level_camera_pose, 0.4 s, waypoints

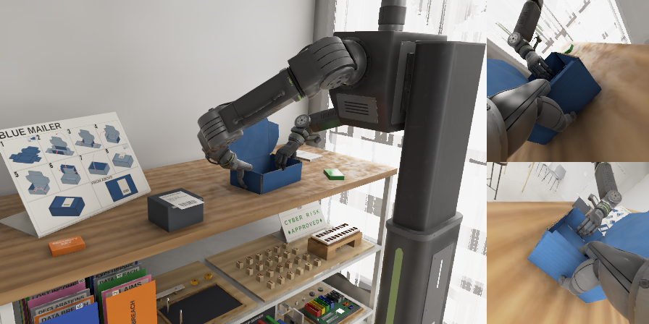R 180 459 1512, -8 99 -7, -71 -11 -70, 13, tips 14 31 102, 18 56 105, 3 57 105, -10 59 102, -23 57 92. L 21 472 1348, 14 98 12, -76 18 -62, 4, tips 14 -34 102, 17 -51 105, 3 -50 104, -10 -49 102, -24 -51 91. Base. Camera 487, 1 27 96, 100 -2 0
R545615628492599493429489430013t500500500i500500500m500500500r500500500l500500500 L505618587514598512424518438004t500500500i500500500m500500500r500500500l500500500 B500500500

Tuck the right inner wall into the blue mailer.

R545615628492599493429489431000t502522490i499481494m501488496r500496500l501496500 L505621586515598513424520438000t501489496i500508497m500504498r500502499
